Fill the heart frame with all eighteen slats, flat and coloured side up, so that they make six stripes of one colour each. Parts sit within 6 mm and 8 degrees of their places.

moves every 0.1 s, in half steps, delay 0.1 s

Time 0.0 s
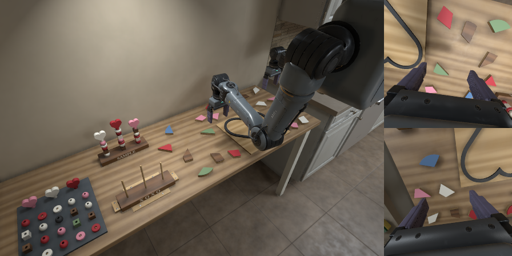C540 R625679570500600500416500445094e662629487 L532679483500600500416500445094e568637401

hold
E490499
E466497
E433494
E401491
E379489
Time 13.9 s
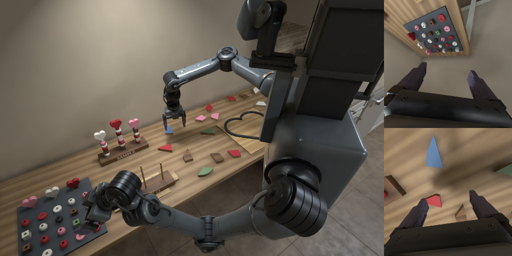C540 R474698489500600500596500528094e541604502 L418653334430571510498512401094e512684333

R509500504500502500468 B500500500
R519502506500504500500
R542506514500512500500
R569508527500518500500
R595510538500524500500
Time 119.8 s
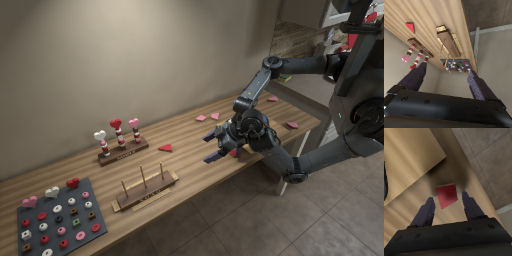C540 R557718460501600501514500401062e600620511 L511654399430571510499512401094e605684398

R500516500499500502500
R501528503498500504476
R501522503
R499510502
hold
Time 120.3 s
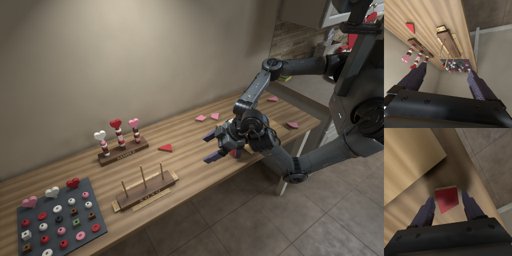C540 R557722460499600500514500401062e600623512 L511654399430571510499512401094e605684398

hold
hold
hold
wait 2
R500484500
R502468501500498500490
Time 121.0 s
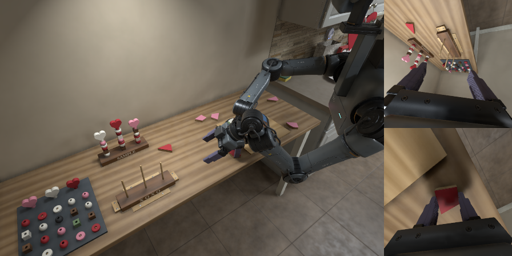C540 R557722460499600500514500401046e600623512 L511654399430571510499512401094e605684398

R504458506500492500500
R510458513500482500500
R524468532501462498500
R536480550501442498500e512464555
R546492565500426500500e520460571
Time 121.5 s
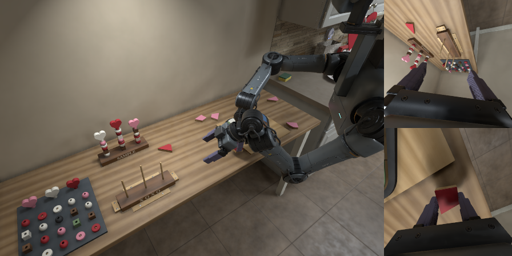C540 R560713464500600500531500405046e601616518 L511654399430571510499512401094e605684399

R553498570500414500500
R558500574501410498500
R555500575501408498500
R555500575500408500500e539466566
R555500575500408500500e542466561
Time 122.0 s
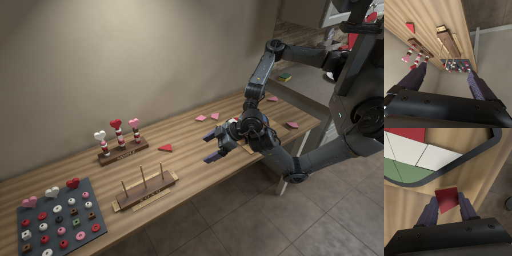C540 R574711483500600500590500456046e608607538 L511654399430571510499512401094e605684398

R556500573500408500500e545468558
R555502571500412500500
R547504563501424498500e545500554
R536508550501440498500e538510544
R523510529500462500500e525512528
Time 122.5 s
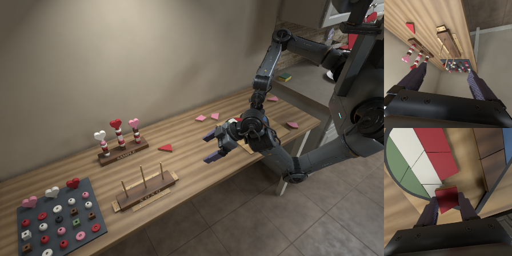C540 R589712503500600500593500537046e621601555 L511654399430571510498512401094e605684399

R511508515500480500500e515512517
R504504506500492500500e506508507
hold
hold
hold
